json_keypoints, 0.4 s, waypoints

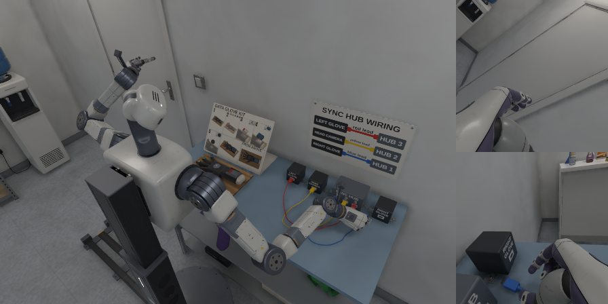R 569 -610 45, 68 -11 -72, -13 -99 3, 16, tips 15 25 125, 15 68 125, 7 44 74, -10 40 66, -21 39 59. L 442 462 615, 100 1 3, 0 -98 18, 96, tips 15 12 123, 21 -106 124, 4 -106 125, -13 -107 122, -28 -104 102. Base. Camera -348 -709 1068, 59 53 -62, 61 -79 -9
{"right": {"points": [487.4, -597.1, 131.6, 571.8, -592.6, 44.6, 567.2, -628.3, 45.7], "thumb": [14.9, 25.0, 124.6], "index": [15.3, 68.1, 125.4], "middle": [6.6, 43.9, 74.0], "ring": [-10.0, 40.4, 65.7], "little": [-21.1, 39.3, 59.1]}, "left": {"points": [322.3, 460.7, 611.3, 442.4, 404.8, 625.6, 442.0, 518.9, 604.8], "thumb": [15.0, 12.0, 123.1], "index": [21.1, -105.6, 124.2], "middle": [4.0, -106.2, 125.3], "ring": [-12.6, -106.9, 121.5], "little": [-28.2, -104.4, 102.2]}, "base": [0.0, 0.0, 0.000]}

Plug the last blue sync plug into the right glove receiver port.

{"right": {"points": [522.0, -599.5, 96.6, 607.0, -598.2, 10.0, 600.8, -634.5, 11.2], "thumb": [15.1, 24.3, 124.6], "index": [15.2, 68.4, 125.4], "middle": [6.6, 44.1, 73.6], "ring": [-10.1, 40.3, 65.7], "little": [-21.5, 39.3, 58.5]}, "left": {"points": [323.2, 460.9, 611.1, 443.3, 404.9, 625.3, 442.9, 519.1, 604.4]}, "base": [-0.1, -0.2, 0.000]}
